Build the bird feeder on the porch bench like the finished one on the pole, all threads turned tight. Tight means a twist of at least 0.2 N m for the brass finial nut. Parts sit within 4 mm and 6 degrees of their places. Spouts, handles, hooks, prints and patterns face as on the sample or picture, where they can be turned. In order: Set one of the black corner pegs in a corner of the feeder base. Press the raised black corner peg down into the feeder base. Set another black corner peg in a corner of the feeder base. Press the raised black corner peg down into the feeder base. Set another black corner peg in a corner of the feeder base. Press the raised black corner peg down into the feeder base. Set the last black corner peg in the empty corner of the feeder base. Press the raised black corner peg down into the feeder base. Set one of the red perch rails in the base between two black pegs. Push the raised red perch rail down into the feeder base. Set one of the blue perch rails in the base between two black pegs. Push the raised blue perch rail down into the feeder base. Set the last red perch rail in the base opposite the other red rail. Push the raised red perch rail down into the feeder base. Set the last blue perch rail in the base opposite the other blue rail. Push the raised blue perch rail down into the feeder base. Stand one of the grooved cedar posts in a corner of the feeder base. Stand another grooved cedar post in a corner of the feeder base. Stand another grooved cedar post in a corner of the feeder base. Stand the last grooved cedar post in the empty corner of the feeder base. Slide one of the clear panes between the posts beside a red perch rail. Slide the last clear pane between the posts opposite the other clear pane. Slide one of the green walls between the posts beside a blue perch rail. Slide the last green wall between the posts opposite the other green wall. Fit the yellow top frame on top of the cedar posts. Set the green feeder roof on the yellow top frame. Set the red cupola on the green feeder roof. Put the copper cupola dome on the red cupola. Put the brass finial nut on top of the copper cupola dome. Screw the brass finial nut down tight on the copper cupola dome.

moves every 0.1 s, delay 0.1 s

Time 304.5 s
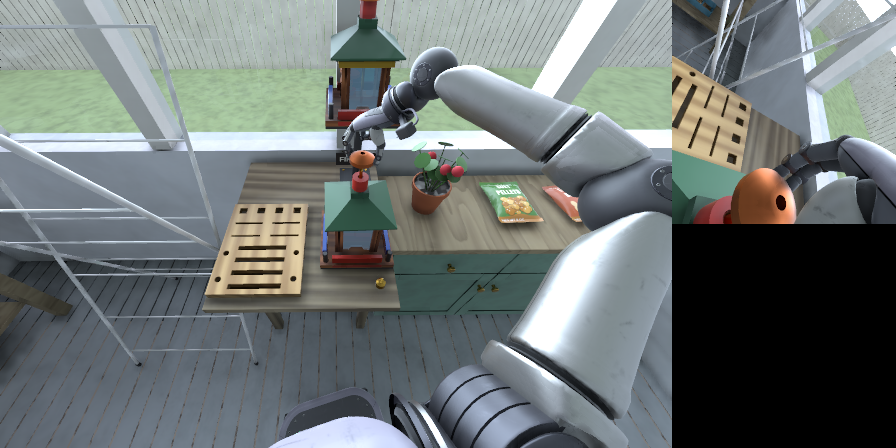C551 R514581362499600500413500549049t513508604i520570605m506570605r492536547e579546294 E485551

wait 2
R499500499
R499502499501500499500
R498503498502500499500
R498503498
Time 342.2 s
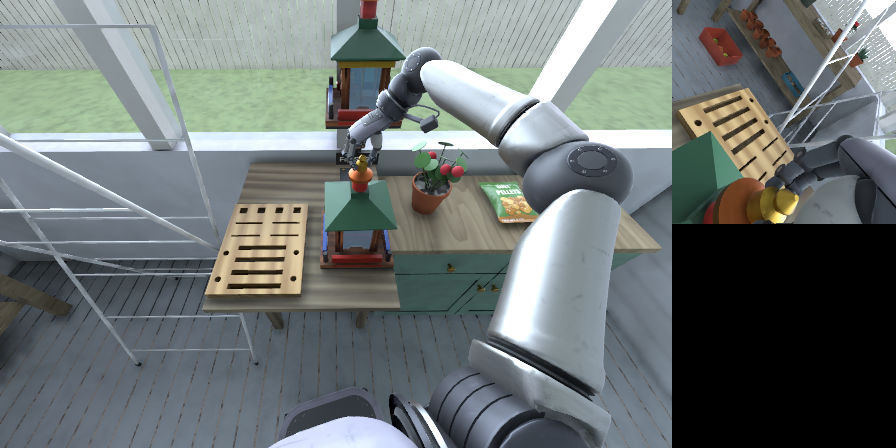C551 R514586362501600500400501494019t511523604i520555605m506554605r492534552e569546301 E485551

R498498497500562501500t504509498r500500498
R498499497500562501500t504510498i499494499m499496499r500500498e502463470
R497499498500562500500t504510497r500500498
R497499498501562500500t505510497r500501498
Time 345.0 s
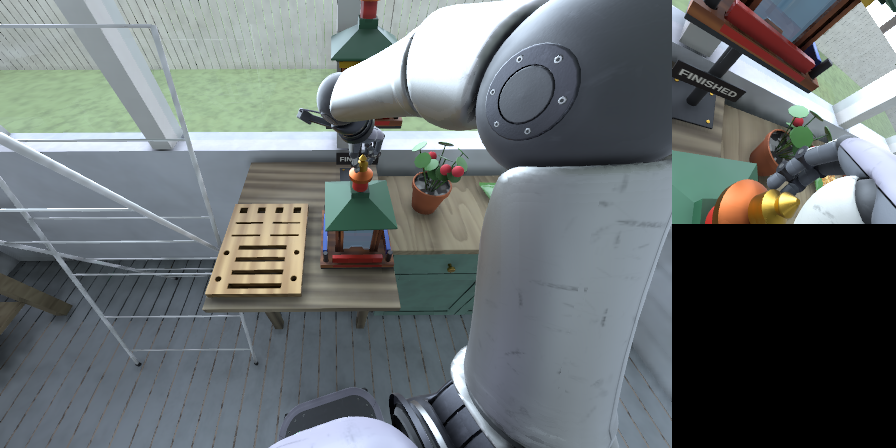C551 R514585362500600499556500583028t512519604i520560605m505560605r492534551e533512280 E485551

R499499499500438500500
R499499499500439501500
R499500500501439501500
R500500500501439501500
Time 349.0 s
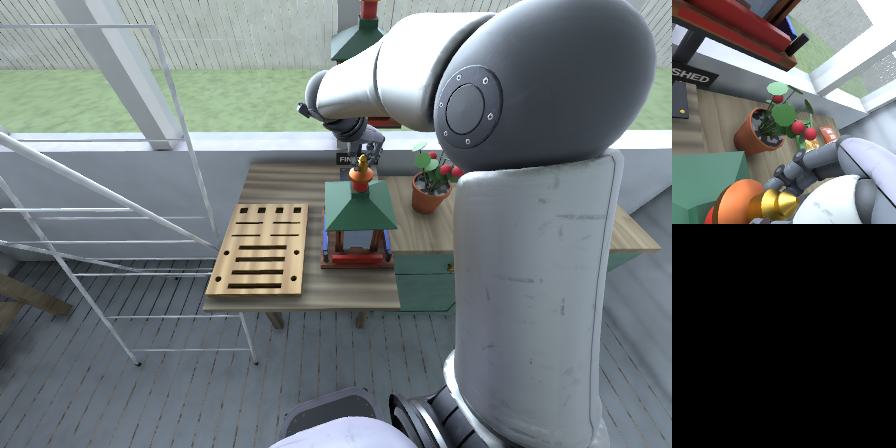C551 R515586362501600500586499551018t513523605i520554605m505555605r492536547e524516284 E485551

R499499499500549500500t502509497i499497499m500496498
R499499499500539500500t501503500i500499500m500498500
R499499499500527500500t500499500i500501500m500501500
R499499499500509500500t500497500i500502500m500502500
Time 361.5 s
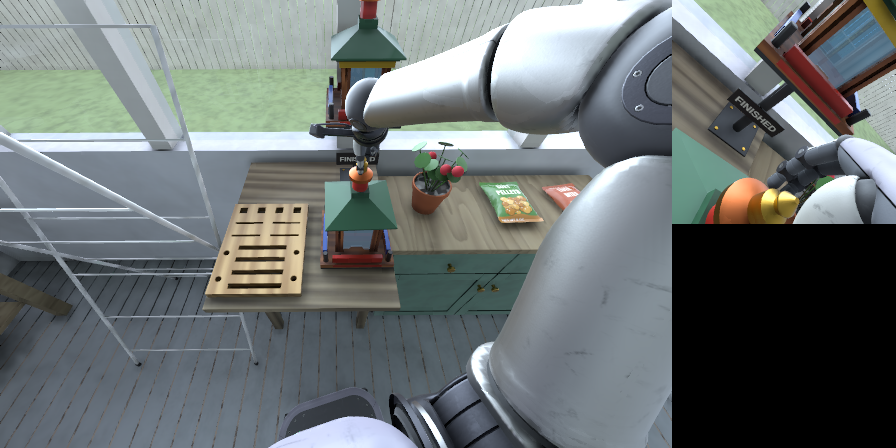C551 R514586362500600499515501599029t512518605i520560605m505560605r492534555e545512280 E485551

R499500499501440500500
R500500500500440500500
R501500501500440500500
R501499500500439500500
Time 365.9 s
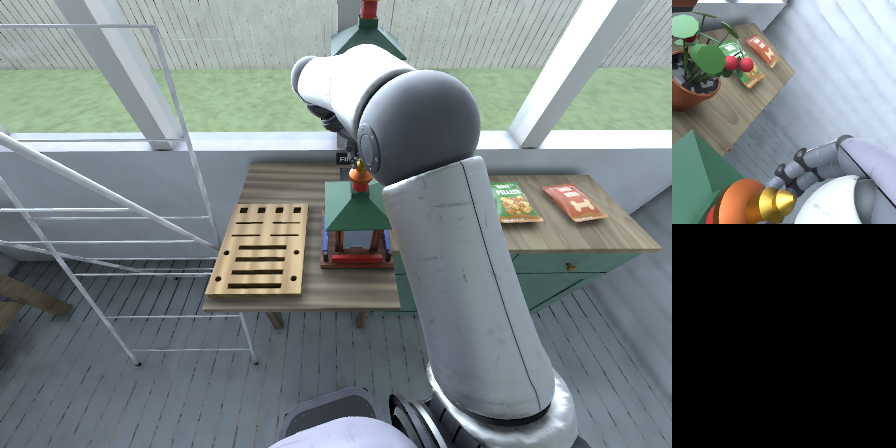C551 R514586362501600501599499488019t509523604i520556605m505555605r492536547e515527293 E485551

R500501500499491501500t500496500i500503500m500502500e506494497
R500500499500474500500t501496500i500504500m500502500
R499499498500462500500i500502500m500502500
R500499498500450500500r500500501e521468473
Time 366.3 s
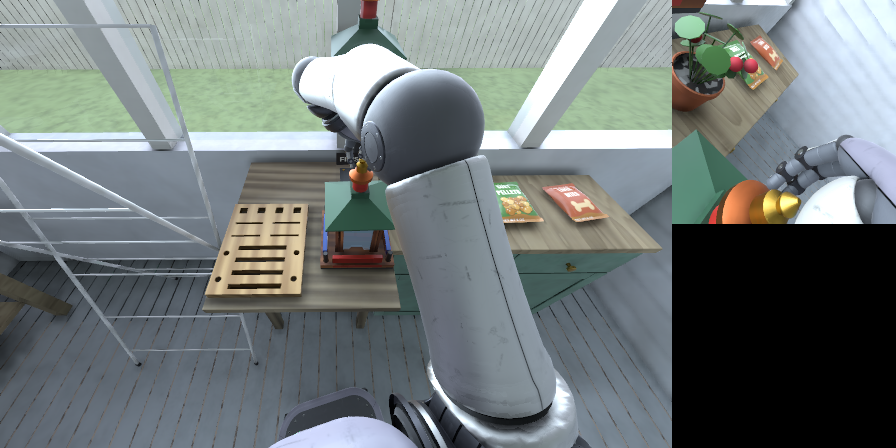C551 R514586362500600500600500501027t509519604i520559605m505558605r492536547e516526293 E485551

R500499498500441500500t502499500m500502500r500499504
R499499499500436500500t502500500i500501500
R499499498500435500500t502500500m501501500r500499504e550478477
R499499498500435500500r500499505
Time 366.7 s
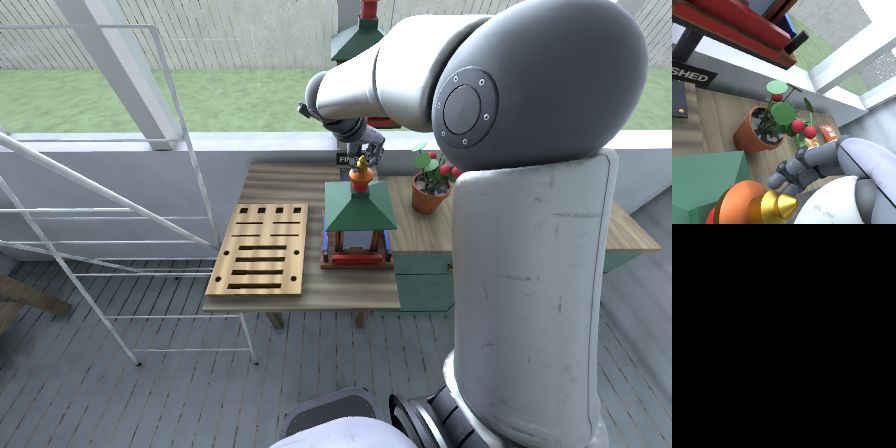C551 R515586363500600500575500566029t511518604i520560605m505560605r492535550e525515284 E485551

R498500499500434501500
R499500499500434501500r500499503e580512501
R498499499500434500500
R499499500500435500500r500500501
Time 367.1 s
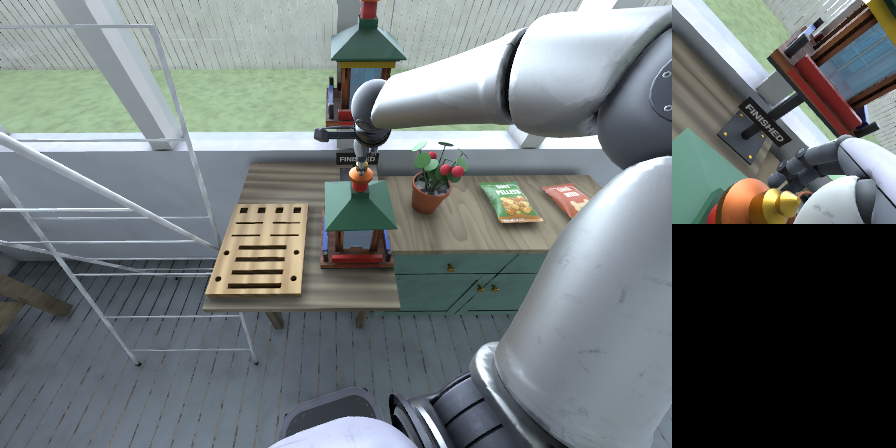C551 R514586362500600499503501600029t512518604i520560605m506560605r492534555e549513280 E485551

R500500500500437500500
R501500501501438500500
R501499500501437500500
R501499500500436500500
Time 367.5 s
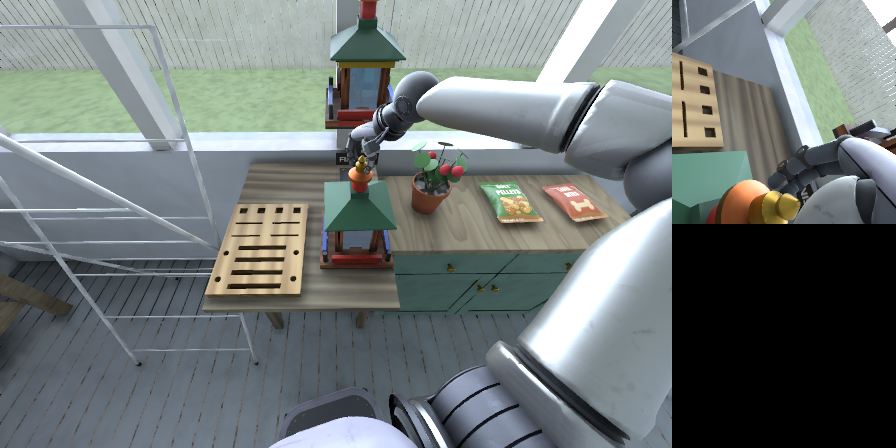C551 R513586362501600500432501574029t512518604i520560605m506560605r492534555e574531287 E485551

R500499499500435501500t501502500i500498500m500498500
R499499499500439501500t501505500i500496500m500496500
R498499499501446501500i500496500m500496500
R498499499501457501500t500504500i500496500m500496500
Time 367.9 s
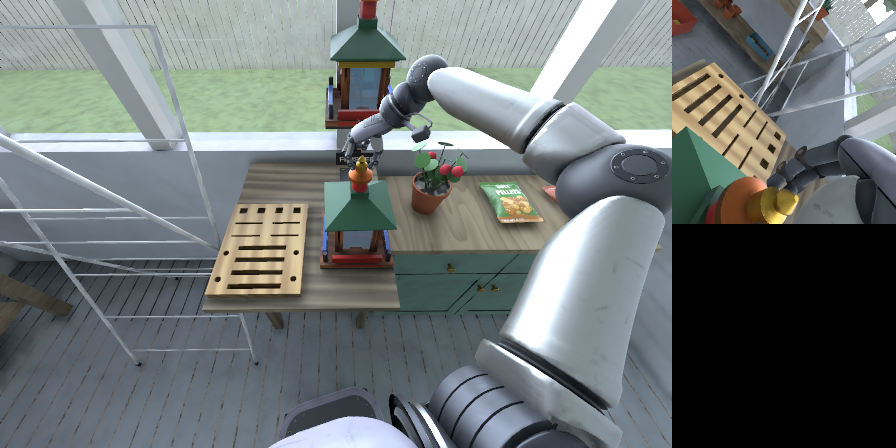C551 R514586362501600499400501506024t513521604i520558605m506557605r492534555e573544297 E485551

R498499499500469501500t500499500i500496500m500496500
R499500498500487500500i500496500m500496500
R499500498500505499500t500503500i499499500m499500500e505502498
R501500498501523499500t501509498i499498499m500500499r500500498
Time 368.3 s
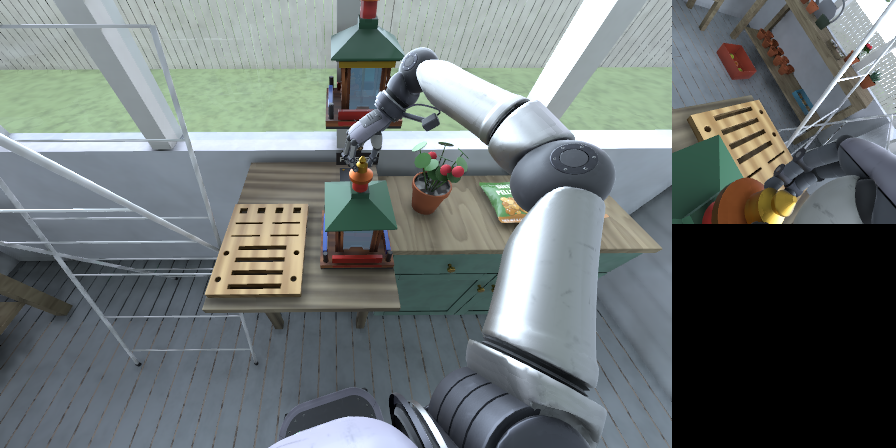C551 R514586362500600500403500474021t513520604i520554605m505553605r492534555e565547304 E485551

R501499499501536500500t501514497i499497499m500498499
R500499499500547500500t502512497m500496498r500500497
R498499498500555500500i499494498m500494498
R498498498500559500500i499493498r500500498
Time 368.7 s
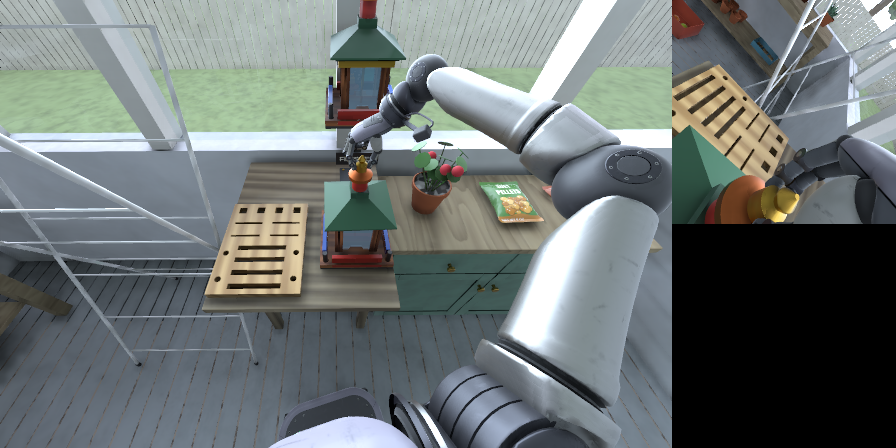C551 R514586362501600500402501519018t512524604i520556605m505554605r492534553e573545298 E485551

R498498498501561501500r500500498e505466471
R498498498501561501500r500500498
R497498498501562501500
R498498499500562500500t505511497i499495499r500500498e443440477
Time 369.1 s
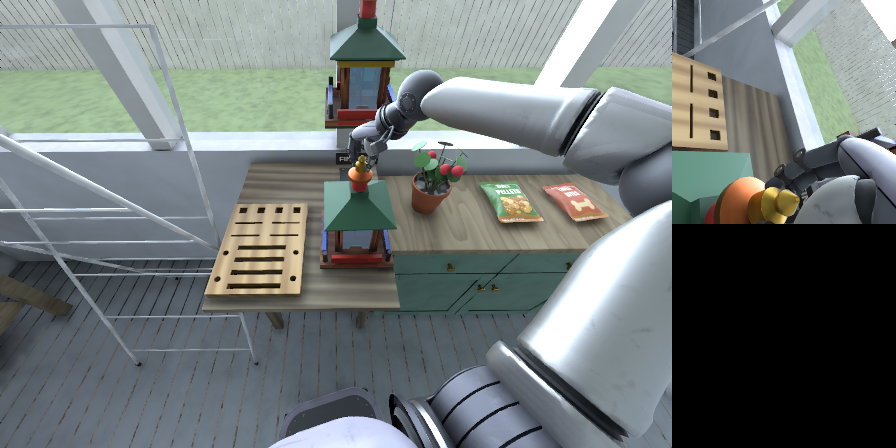C551 R514586362500600500441500580018t510524604i520554605m506554605r492534551e575534288 E485551

R498498499500562500500
R498498499501563499500
R498498500501563499500t507511497r500501498e421476493
R498498500501563499500
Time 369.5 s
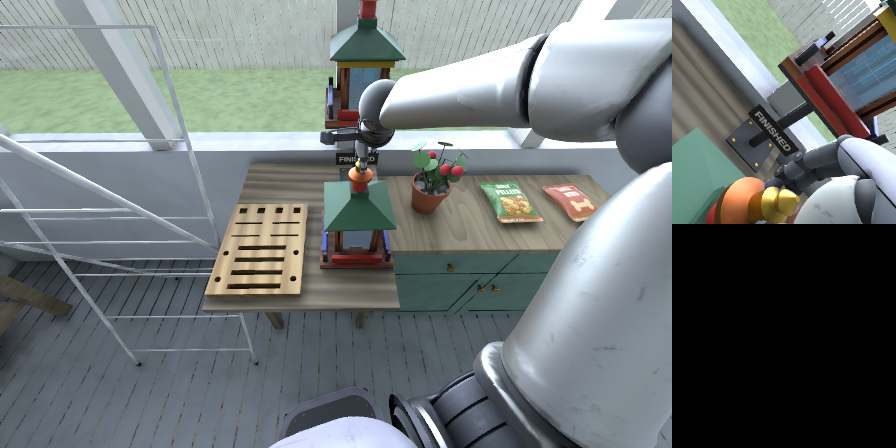C551 R514586362500600499512501599018t510524604i520555605m506554605r492534549e553515281 E485551

R498498500501563499500
R498498500501563499500e443513515
R497498500500562499500r500501499
R497499501500557500500
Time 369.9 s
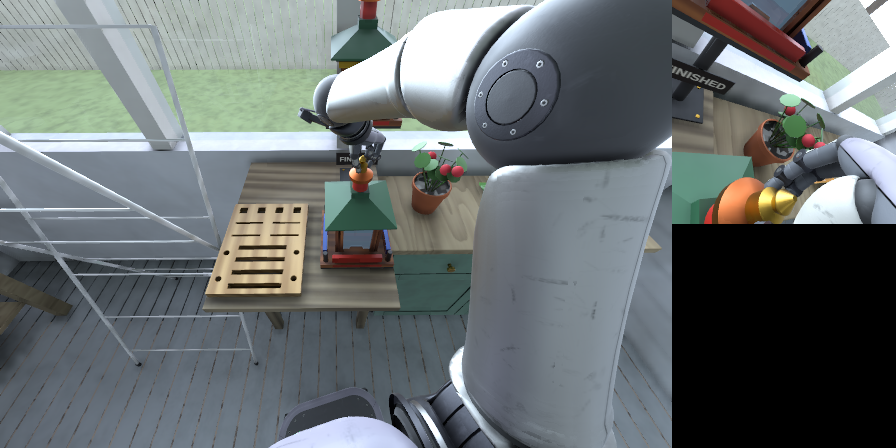C551 R515586362500600500578500563018t511523604i520554605m506553605r492535547e530514283 E485551

R497499501500551500500t506511498i499496499m499497499
R497499500500542500500t504504500i500499500m500499500
R497499500500532500500t502500500i500501500m500501500r500499501
R497499500499520500500t503499500i500502500m500502500
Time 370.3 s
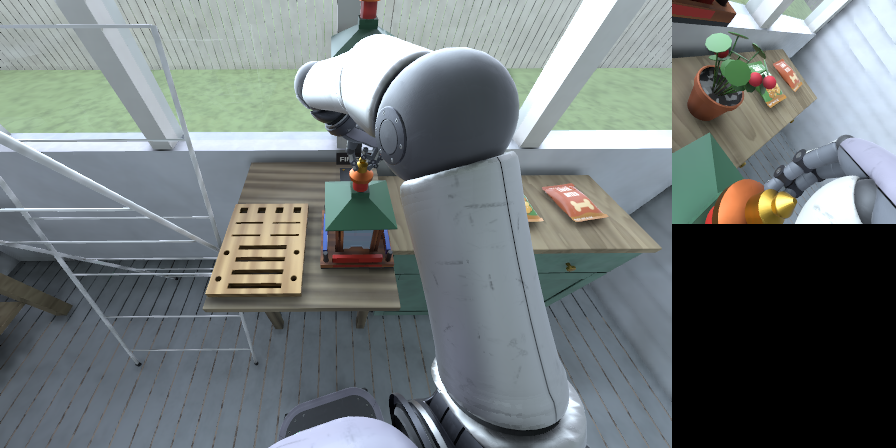C551 R515586362500600501600500508020t509521604i520554605m505554605r492536547e518522290 E485551

Rt501498500i500503500m500502500
Rt500497500i500504500m500503500
Rt500497500
Rt500498500m500501499
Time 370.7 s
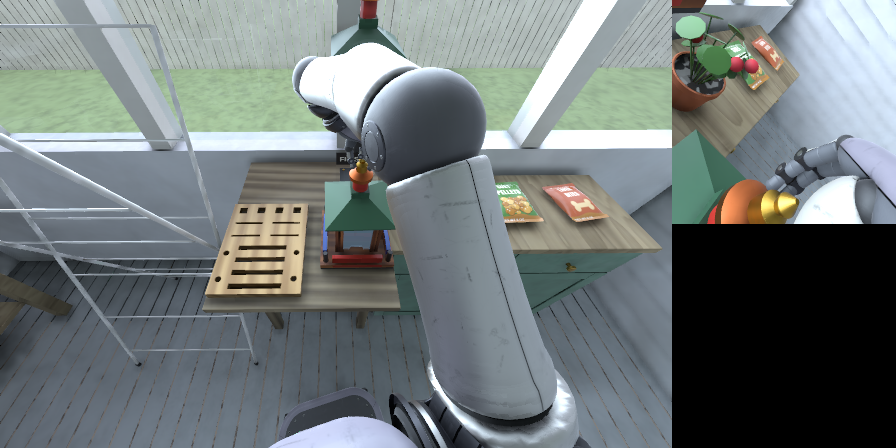C551 R514586362500600500600500495026t510519604i520558605m505557605r492535547e516526293 E485551

Rt501500500i500502500m500502500r500499502
R499500499500494500500t502500500r500499505
R499500499500486499500e506491493
R499499499500474500500r500499505
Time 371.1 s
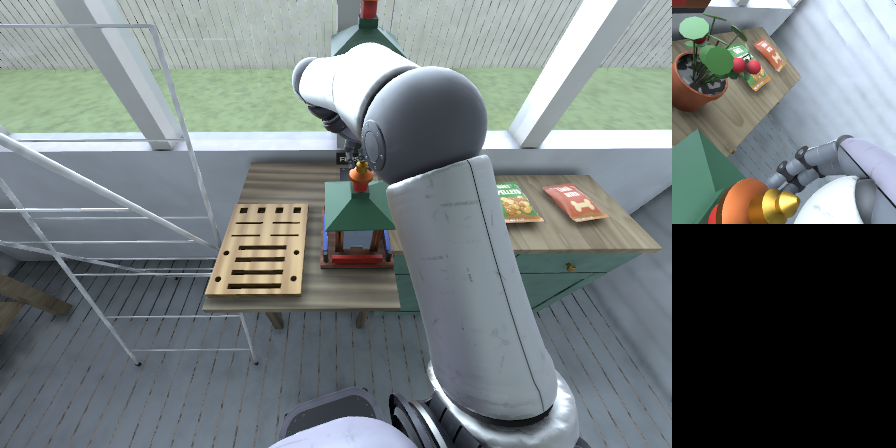C551 R514586362500600500600500499029t511518604i520560605m505559605r492534551e516526293 E485551

R500499499500464500500r500500504
R500499499500453500500
R500499499500445500500e533473475
R499499498500440500500
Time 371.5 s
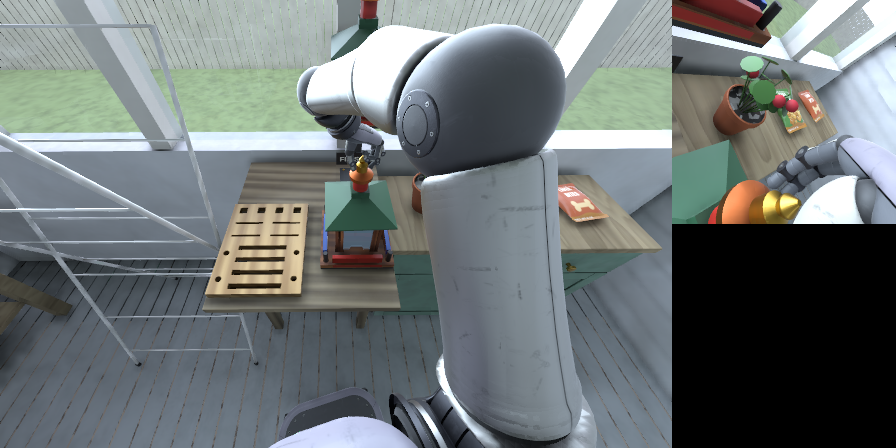C551 R514586363500600500590500544029t512518604i520560605m505560605r492534555e521519287 E485551

R499499498500438500500e554483482
R499499498500438500500
R499499499500438501500
R498499500500438501500e578518504
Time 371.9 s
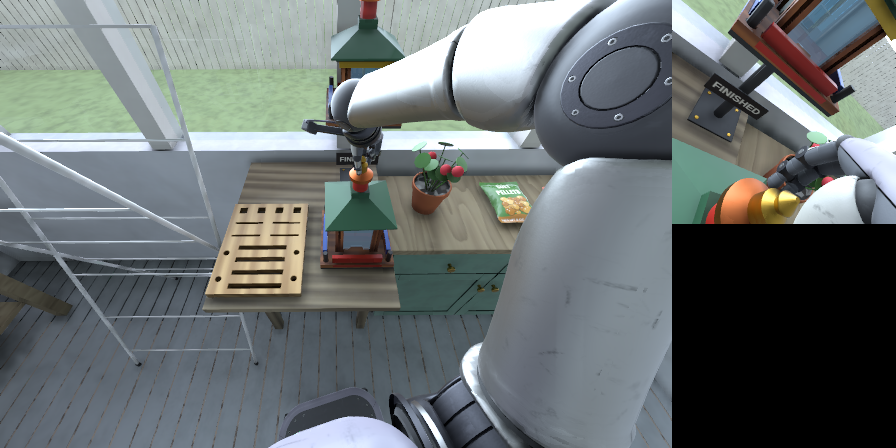C551 R514586362501600499534500594029t512518604i520560605m505560605r492534555e538512280 E485551

R499499500500438501500
R499500500500438500500
R500500500501438500500
R501499500501438500500
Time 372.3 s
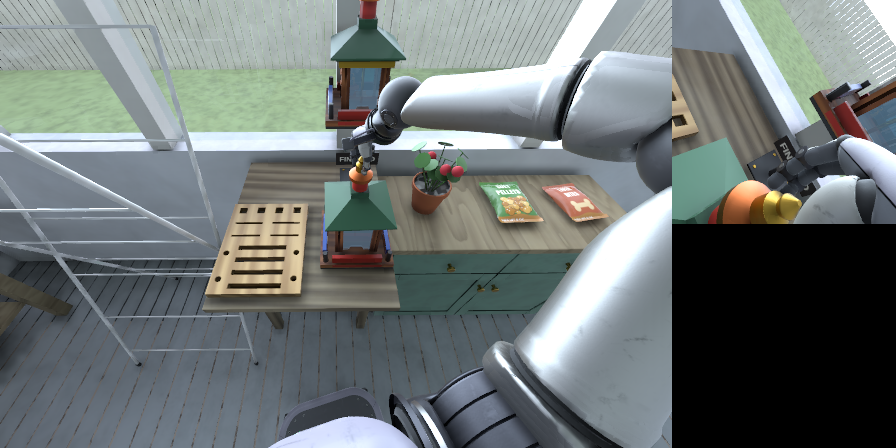C551 R513586362500600499459501591029t512518604i520560605m505560605r492534555e565522284 E485551

R501499500500438500500
R501499500500442500500
R499499499501448501500
R499499499501458501500
